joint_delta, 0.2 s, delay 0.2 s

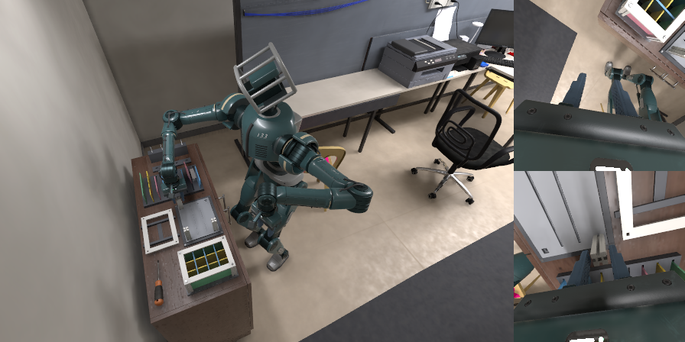R joints 83 39 -98 95 83 -78 -13, 476 -171 886, 0 0 -100, 94 -33 0, 32. L joints 139 75 -125 123 -74 94 -136, 349 330 1078, 0 0 -100, 0 -100 0, 44. Torso joints 421. Base. Camera 741 727 1975, -46 -52 -72, -75 67 -1

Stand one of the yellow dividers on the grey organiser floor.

R531529519537519464503486 L500500500501500500501500 B500500500
